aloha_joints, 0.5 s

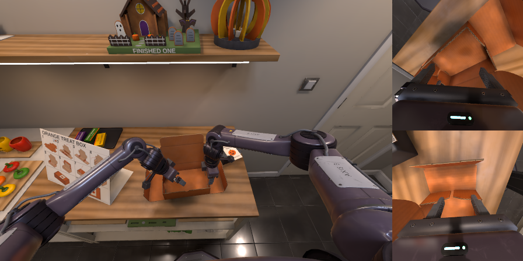R joints 68 26 -98 76 -68 -12 47, 483 -120 79, -2 3 -100, -100 -2 2, 65. L joints 42 30 -57 90 -73 -31 81, 474 53 128, 11 -30 -95, 72 68 -14, 110. Torso joints 932. Base. Head -7 46. Camera 134 -9 785, 69 -8 -72, -12 -99 0
[0.732, 0.529, -0.998, 1.567, -1.267, -0.544, 1.413, 1.00, 1.195, 0.461, -1.706, 1.326, -1.185, -0.216, 0.819, 0.59, 0.932, 0.000, 0.000, 0.000, -0.122, 0.800]

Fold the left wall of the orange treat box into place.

[0.629, 0.664, -0.888, 1.650, -1.209, -0.565, 1.659, 1.00, 1.185, 0.450, -1.714, 1.300, -1.173, -0.215, 0.808, 0.60, 0.931, 0.000, 0.000, 0.000, -0.122, 0.800]
